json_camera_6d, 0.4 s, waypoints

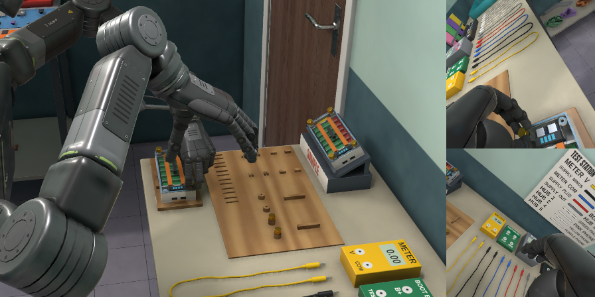R -21 5 952, 0 85 52, 98 -10 16, 96, tips 15 -12 123, 21 106 124, 4 106 125, -13 107 122, -28 104 102. L -76 76 1426, -1 85 52, -37 -49 79, 5, tips 14 -38 123, 24 -57 125, 6 -60 125, -10 -43 56, -22 -42 51. Base. Camera 856, 0 -85 -52
{"right": {"position": [-0.021, 0.005, 0.952], "rotation": [-0.190, -0.511, 0.838, 0.982, -0.095, 0.165], "gripper": 0.096, "thumb": [0.015, -0.012, 0.123], "index": [0.021, 0.106, 0.124], "middle": [0.004, 0.106, 0.125], "ring": [-0.013, 0.107, 0.122], "little": [-0.028, 0.104, 0.102]}, "left": {"position": [-0.076, 0.076, 1.426], "rotation": [-0.930, 0.184, -0.319, -0.368, -0.487, 0.792], "gripper": 0.005, "thumb": [0.014, -0.038, 0.123], "index": [0.024, -0.057, 0.125], "middle": [0.006, -0.060, 0.125], "ring": [-0.010, -0.043, 0.056], "little": [-0.022, -0.042, 0.051]}, "base": [0.000, 0.000, 0.000]}

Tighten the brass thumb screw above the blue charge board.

{"right": {"position": [-0.022, 0.005, 0.952], "rotation": [-0.190, -0.512, 0.838, 0.982, -0.096, 0.165], "gripper": 0.096, "thumb": [0.015, -0.012, 0.123], "index": [0.021, 0.106, 0.124], "middle": [0.004, 0.106, 0.125], "ring": [-0.013, 0.107, 0.122], "little": [-0.028, 0.104, 0.102]}, "left": {"position": [-0.075, 0.076, 1.426], "rotation": [-0.889, -0.245, 0.387, 0.458, -0.461, 0.760], "gripper": 0.000, "thumb": [0.016, -0.057, 0.115], "index": [0.021, -0.045, 0.120], "middle": [0.006, -0.047, 0.120], "ring": [-0.010, -0.043, 0.056], "little": [-0.022, -0.042, 0.051]}, "base": [0.000, 0.000, 0.000]}
